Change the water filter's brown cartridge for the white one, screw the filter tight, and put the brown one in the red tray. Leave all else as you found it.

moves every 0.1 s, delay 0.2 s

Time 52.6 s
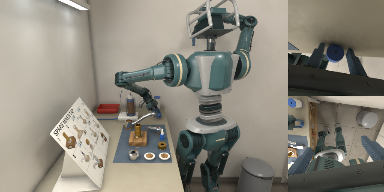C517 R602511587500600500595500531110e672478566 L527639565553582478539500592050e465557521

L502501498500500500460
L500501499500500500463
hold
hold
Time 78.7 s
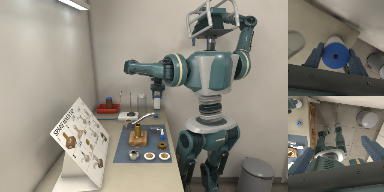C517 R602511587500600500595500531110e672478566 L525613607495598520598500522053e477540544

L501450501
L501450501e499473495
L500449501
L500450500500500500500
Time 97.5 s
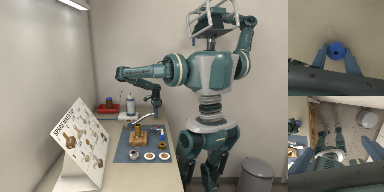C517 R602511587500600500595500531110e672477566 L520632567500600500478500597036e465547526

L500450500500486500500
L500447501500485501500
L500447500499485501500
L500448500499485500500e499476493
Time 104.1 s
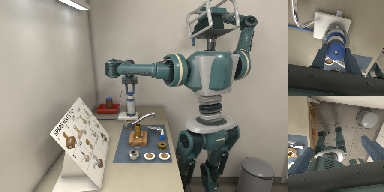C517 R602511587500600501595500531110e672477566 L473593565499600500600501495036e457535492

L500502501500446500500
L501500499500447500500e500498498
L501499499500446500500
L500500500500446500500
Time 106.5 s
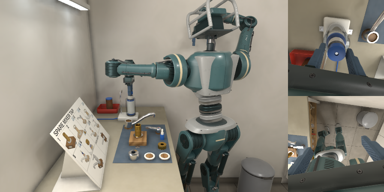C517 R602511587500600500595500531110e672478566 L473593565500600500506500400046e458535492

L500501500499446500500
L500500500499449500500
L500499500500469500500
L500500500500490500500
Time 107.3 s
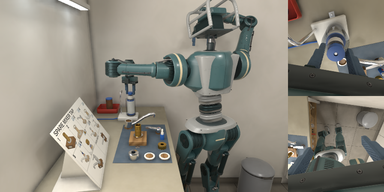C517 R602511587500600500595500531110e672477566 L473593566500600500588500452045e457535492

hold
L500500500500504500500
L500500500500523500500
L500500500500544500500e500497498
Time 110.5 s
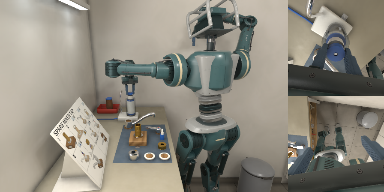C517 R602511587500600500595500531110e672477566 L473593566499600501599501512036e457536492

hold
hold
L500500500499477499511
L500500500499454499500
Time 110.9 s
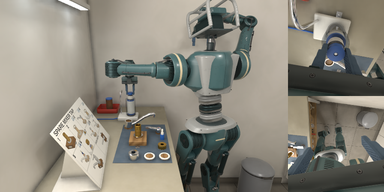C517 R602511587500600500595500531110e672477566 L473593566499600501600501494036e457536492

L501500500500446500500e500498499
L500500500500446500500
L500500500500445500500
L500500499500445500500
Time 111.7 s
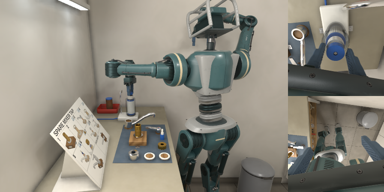C517 R602511587500600500595500531110e672477566 L473594566500600500514500599047e457535492

L500500500500445500500
L500500500500446500500
L500500500499447501500
L500500500499446501500
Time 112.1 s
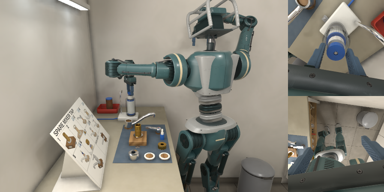C517 R602511587500600500595500531110e672477566 L473593566500600501436500576047e457535492

L500500501500446500500e500498499
L500500500500446500500
L500500500500446501500
L500501500500445501500
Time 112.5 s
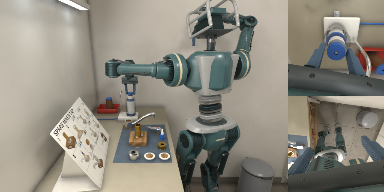C517 R602511587500600500595500531110e672477566 L473593566500600500400500504047e457535492

L500500500500446500500
L500500500500445500500e501497501
L500500500499446500500
L500499500500446500500
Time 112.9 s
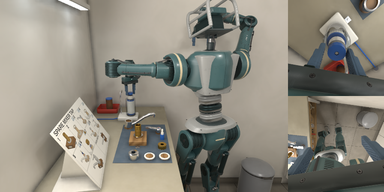C517 R602511587500600500595500531110e672478566 L473594566500600500430500429047e458535492

L500500500500445500500
L500500500499446500500
L500500500499446500500
L500500500500445501500e500498499
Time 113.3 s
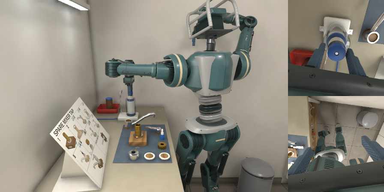C517 R602511587500600500595500531110e672478566 L473593566500600500506500400047e457535492

L500500500500445501500
L500500500500449500500
L500500500500469500500
L500500500
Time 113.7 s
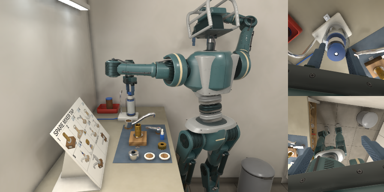C517 R602511587500600500595500531110e672477566 L473593566500600501577501437047e457535492

hold
L500500500499500500460
L500500500499500500460
L500500500500500500460
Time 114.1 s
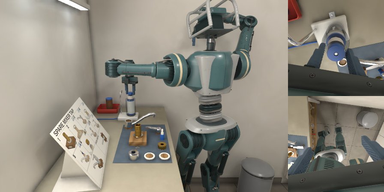C517 R602511587500600500595500531110e672477566 L473593566500600500588501452047e457535492

L500500500501500500462
L500500500500504500500
L500501500500523500500
L500501500501544500500e500499498
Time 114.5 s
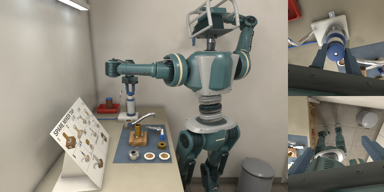C517 R602511587500600500595500531110e672477566 L473593566500600500587500451037e457535492

L499501500500553499500
L499501500500554499500
L499501500501554499500
L499501501500555499500e500499499
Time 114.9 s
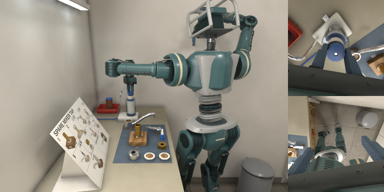C517 R602511587500600500595500531110e672477566 L473593565500600500540500408037e457535492

L499501501500554500500
L499501501501553500500
L499501502501554499500
L499501502501554499500e501498501
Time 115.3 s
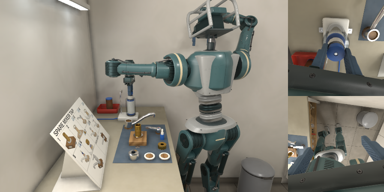C517 R602511587500600500595500531110e672477566 L473593565500600500458500409037e457535492

L499501502501555499500
L499501502501554499500
L500501502501554499500
L500501503501555499500
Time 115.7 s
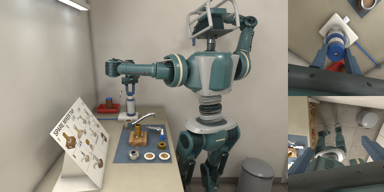C517 R602511587499600500595500531110e672478566 L473593565499600499405499469037e458535492

L500501503501554498500
L501501503501554498500e500498499
L501501502500554498500
L501500502500554499500
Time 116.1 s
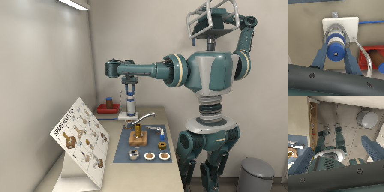C517 R602511587500600501595500531110e672478566 L473594565499600500413499550037e457535492

L502500502500554498500
L502500502500555498500
L502500502500555499500e500499501
L502500501500555499500
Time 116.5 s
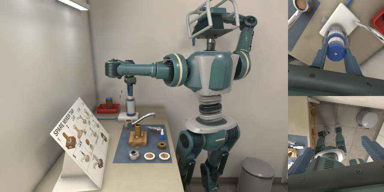C517 R602511587500600500595500531110e672478566 L473594565499600500478499598037e457536492

L502500501500554499500
L502500501500554499500
L502500501499555499500e500498501
L502500500499554499500
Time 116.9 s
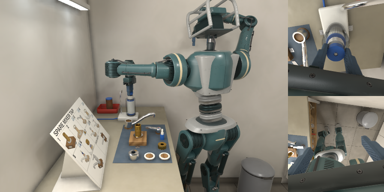C517 R602511587500600500595500531110e672477566 L473594565499600501558500581037e457536492

L501500500500554499500
L501500500500551499500
L501500500500532499500
hold
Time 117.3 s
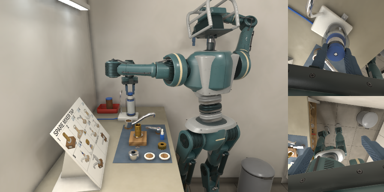C517 R602511587500600500595500531110e672477566 L473594566499600501599501513037e457536492

hold
hold
L500500500500477499510
L500500500499454499500e500498500
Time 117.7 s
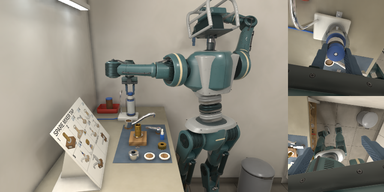C517 R602511587500600500595500531110e672477566 L473594566499600501600501494037e457536492

L500500500499446500500
L500500500500446500500
L500501499500446500500
L500500500500446500500e501497501
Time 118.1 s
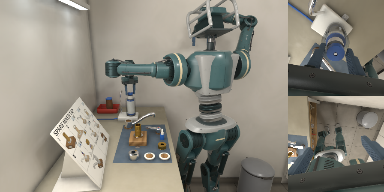C517 R602511587500600500595500531110e672477566 L473594566500600500582500557047e457536492

L500500500500445500500
L500499500500445501500
L500500500499446500500
L500500500500446500500
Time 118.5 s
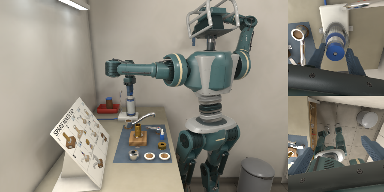C517 R602511587500600500595500531110e672477566 L473594566500600500513500599047e457535492

L500500500500445501500
L500500500500445500500e501497501
L501501500500446500500
L500500500500446500500
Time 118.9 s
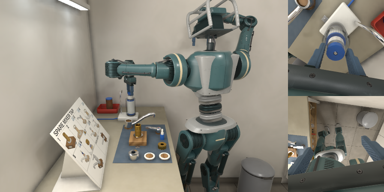C517 R602511587500600500595500531110e672478566 L473594565500600500436500577047e458535492

L500500500499447500500
L500500500499445500500
L500500500500446501500
L500500500500446501500e500498499
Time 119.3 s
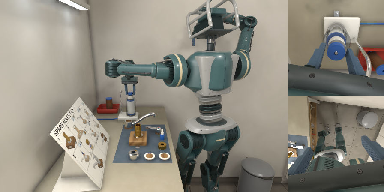C517 R602511587500600500595500531110e672478566 L473594566500600500400500504047e457535492

L500500500500446500500
L500500500500445500500
L500500500499446500500
L500500500499445500500
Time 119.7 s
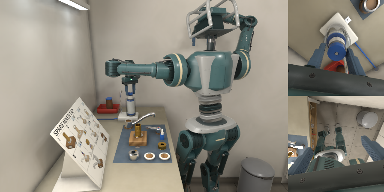C517 R602511587500600500595500531110e672477566 L473594566500600501430500429047e457535492

L500500500500445501500e501497502
L500500500500446501500
L500499500500446500500
L500500500499446500500
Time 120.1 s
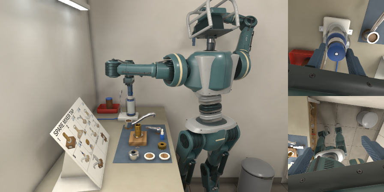C517 R602511587500600500595500531110e672478566 L473594566499600500506500400047e458535492

L500500500499446500500
L500500500500449500500
L500500500500468500500
L500500500500490500500
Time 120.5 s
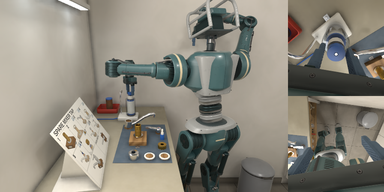C517 R602511587500600500595500531110e672478566 L473594566500600500578500437047e457535492

hold
L500500500500500500460
L500500500500500500460
L500500500500501500460
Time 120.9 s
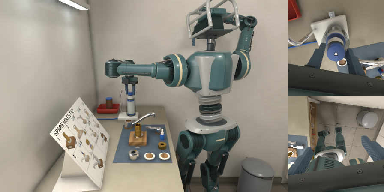C517 R602511587500600500595500531110e672478566 L473594566500600500588500452047e457535492

L500500500500501500490
L500500500500504500490
L500500500500523500490e500496499
L500500500500544500500
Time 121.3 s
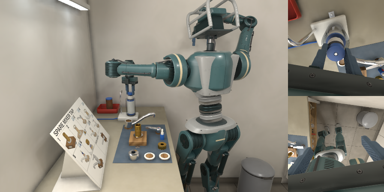C517 R602511587500600500595500531110e672478566 L473594566500600500587500451037e457535492

L500500500500552500500
L500500500501553500500
L499500501501555499500
L499500501500555499500
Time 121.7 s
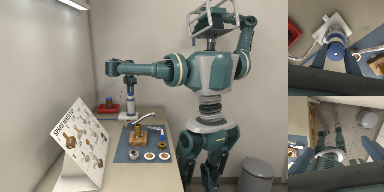C517 R602511587500600500595500531110e672477566 L473594565500600500540500408037e457535492

L499500501501554500500e500499499
L499500501501554500500
L499500501501555499500
L499500502501555499500
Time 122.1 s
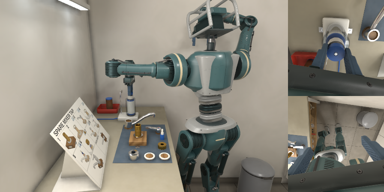C517 R602511587500600500595500531110e672477566 L473594565500600500459500409037e457535492

L500500502501554499500e501498501
L500500502501554499500
L500500502501555499500
L500500502501554498500
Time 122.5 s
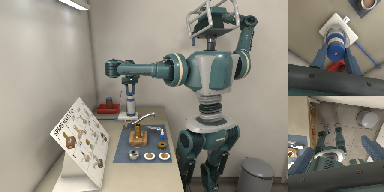C517 R602511587500600500595500531110e672478566 L473594565499600500405499469037e458535492

L500501502501555498500
L501501502500555498500e500498501
L501501502500554499500
L501500502500554498500
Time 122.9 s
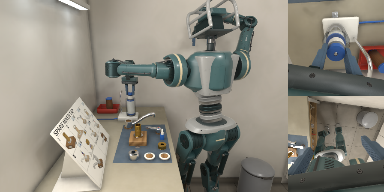C517 R602511587500600501595500531110e672477566 L473594565499600500413499550037e457535492

L501500502500555498500
L501500502500555499500
L501500501500554499500
L502500501500555499500e501497503
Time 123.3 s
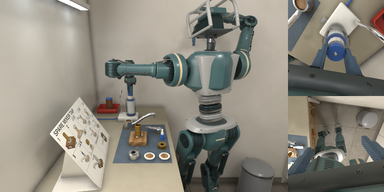C517 R602511587500600500595500531110e672477566 L473594565499600500478499598036e457536492

L502500501500555499500
L502500501500555499500
L501500501500554499500
L501501500499554499500
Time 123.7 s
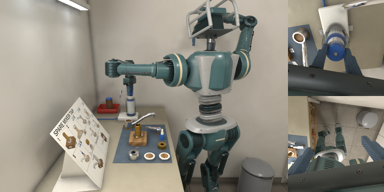C517 R602511587500600500595500531110e672478566 L473594565499600501558500581036e457535492

L501501500500555499500
L501501500500550499500e501497502
L501500500500531499500
L501500500500511499500
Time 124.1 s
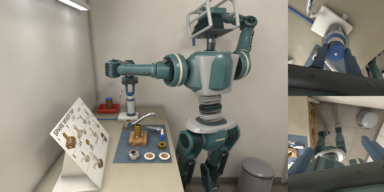C517 R602511587500600500595500531110e672478566 L473594566499600500599501512036e457535492

hold
hold
L500500500500477499510
L500500500500454499500
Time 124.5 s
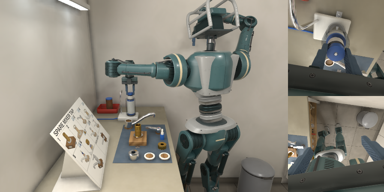C517 R602511587500600500595500531110e672478566 L473594566499600500600501494036e458535492

L500500500499446500500
L500500500499446500500
L500500500500446500500
L500500500500446500500e500498498
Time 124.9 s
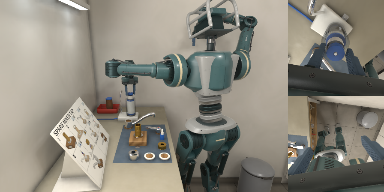C517 R602511587500600500595500531110e672478566 L473594566500600500583500556046e457536492

L500500500500446501500
L500500500500446501500
L500501500500446500500
L500500500500446500500
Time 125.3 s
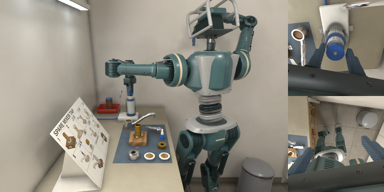C517 R602511587500600500595500531110e672477566 L473594566499600500515500599046e457535492

L500500500500447500500e500498499
L500500500500446500500
L500500500500446500500
L500500500499446500500
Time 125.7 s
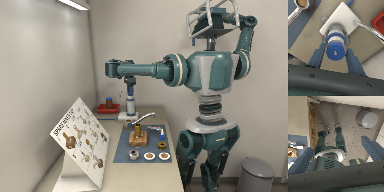C517 R602511587500600500595500531110e672477566 L473594566500600500438500578046e457535492

L500500500499447500500
L500500500500446501500e501497501
L500500500500446501500
L500499500500447500500
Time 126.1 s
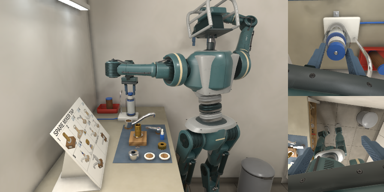C517 R602511587500600500595500531110e672477566 L473594565500600500400500507046e457535492

L500500500499446500500
L500500500499445500500
L500500500500447501500
L500500500500447501500e500498499
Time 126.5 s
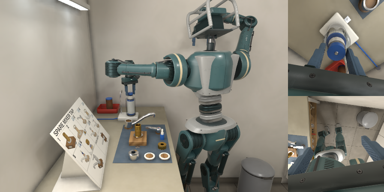C517 R602511587500600500595500531110e672478566 L473594566500600500428500431046e457535492

L500500500500446500500
L500500500500447500500
L500501500499446500500
L500500500499446500500
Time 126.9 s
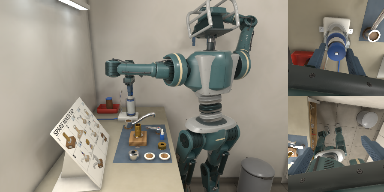C517 R602511587500600500595500531110e672477566 L473594566500600501501501400046e457535492

L500500500500447500500e501497501
L500500500500450501500
L500499500500469501500
L500500500500490500500
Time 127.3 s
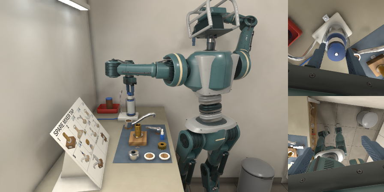C517 R602511587500600500595500531110e672478566 L473594566500600500574500433046e458535492

hold
L500500500500500500460
L500500500500500500460
L500500500500500500460
